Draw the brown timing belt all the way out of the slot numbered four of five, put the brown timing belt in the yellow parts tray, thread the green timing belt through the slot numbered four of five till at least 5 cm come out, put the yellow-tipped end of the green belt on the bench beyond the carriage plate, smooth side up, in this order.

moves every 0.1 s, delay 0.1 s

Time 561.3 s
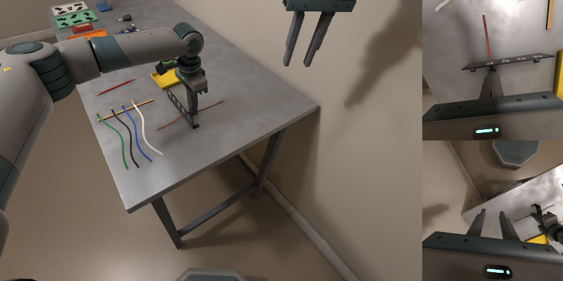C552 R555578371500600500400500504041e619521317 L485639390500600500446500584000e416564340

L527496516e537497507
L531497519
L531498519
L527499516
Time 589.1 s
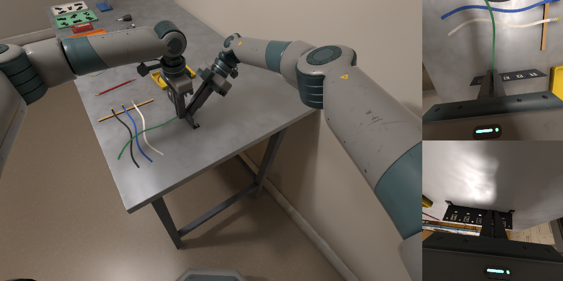C552 R480637386440570461554500416006e558565338 L475636382500600500445500584006e404563336

hold
R501499498500500500506
L500499499500500500514
hold
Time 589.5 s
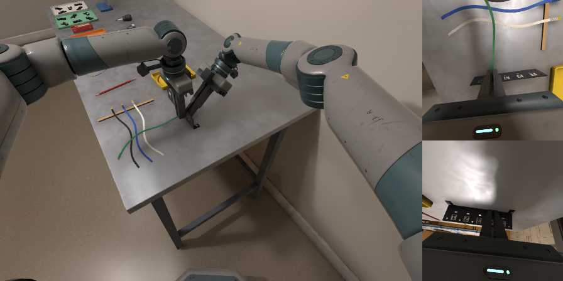C552 R480637386440570461554500416006e558565338 L475635382500600500445500584006e404563336

hold
L501499499
L501498499
R502498499 L501496499
R504499500 L499492498500500500505
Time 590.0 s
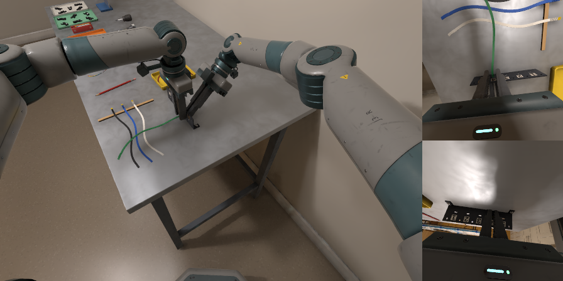C552 R480637386440570461554500416006e558565338 L475635382500600500445500584020e404563336

R507499502 L498486497
R510498503500501500500 L496480496500500500510e497488500
R513496504502503501500 L493474494
R515494504505503502500 L490469493500500500507
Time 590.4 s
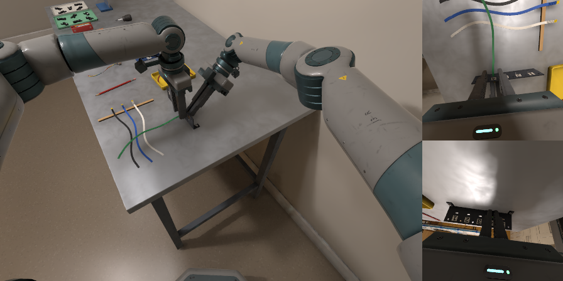C552 R482637387439570461554500416006e559565338 L474631382500600500446500584031e402559336

R515493504514495507500 L487465490
R513492503524484512500 L486463489
R510493502533473517500 L485464489
R508494501540466519500 L486467490
